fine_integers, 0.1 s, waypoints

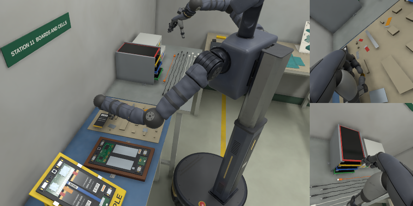R 505 -38 428, 0 0 -100, 100 0 0, 96, tips 15 -12 123, 21 106 124, 4 106 125, -13 107 122, -28 104 102. L 483 465 40, 2 -3 -100, -57 82 -4, 1, tips 17 -34 106, 19 -56 108, 6 -44 63, -10 -41 56, -22 -42 51. Base. Camera -428 1020 957, 57 -55 -61, -67 -74 5
50518,-3792,42791,-22207,-22206,16,9600,1493,-1204,12306,2112,10565,12424,394,10632,12532,-1255,10668,12163,-2816,10435,10223,48302,46516,4031,-9369,29848,-538,90,1747,-3422,10637,1872,-5590,10838,633,-4434,6325,-1023,-4148,5632,-2180,-4180,5139,0,0,0

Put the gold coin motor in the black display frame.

50359,-3737,42913,-22216,-22213,4,9600,1492,-1200,12307,2112,10562,12425,393,10631,12533,-1256,10666,12164,-2816,10434,10224,38950,49606,5031,-9601,29833,-574,69,1815,-3889,10409,1957,-5098,10588,634,-4441,6303,-1014,-4343,5547,-2117,-4100,5199,2,2,-7
